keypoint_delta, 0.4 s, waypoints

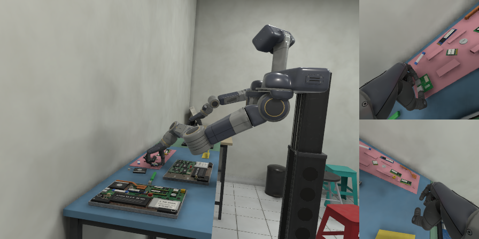R 107 252 1566, 0 100 -1, -93 0 37, 12, tips 18 28 106, 17 66 108, 6 43 74, -10 41 66, -21 39 60. L -108 394 1248, 0 100 -1, 98 0 -19, 19, tips 16 -22 107, 17 -69 108, 7 -43 74, -10 -40 66, -21 -39 60. Base. Camera 404, 1 11 99, 100 -7 0

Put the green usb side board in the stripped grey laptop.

R500500499504500500495500503t500499501i500501500m500500500r500500500l499501499 L500480499485501504516501498t501497498i501504498m500500495r500500495l501500495 B499500500
